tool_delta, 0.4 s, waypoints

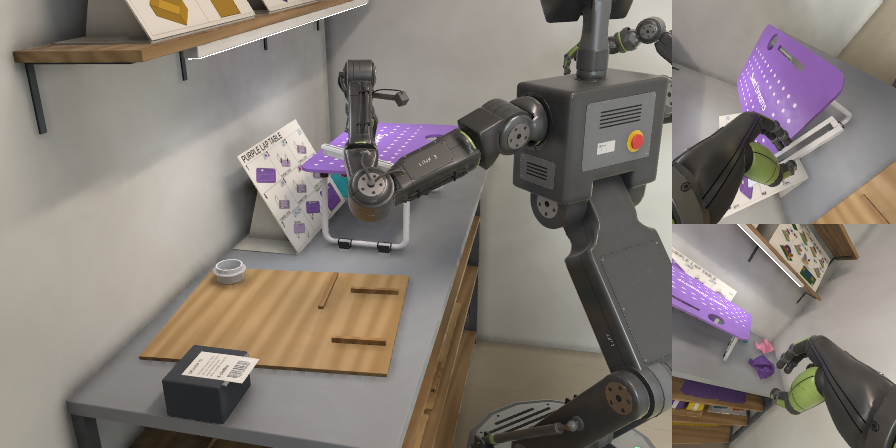R 665 358 1996, -39 88 26, -73 -47 49, 31, tips 15 24 124, 24 69 125, 6 69 125, -10 40 66, -21 39 59. L 34 456 1624, -28 96 -1, -33 -10 -94, 21, tips 16 -30 124, 24 -66 125, 7 -66 125, -10 -43 56, -22 -42 51. Base. Camera 742, -2 36 93, 100 5 0

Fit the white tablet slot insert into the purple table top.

R500500500500500500501t500500500i500500500m500500500r500500500l500500500 L525431482510508548485t502482495i499509497m499508497r500500500l500500500 B500500500
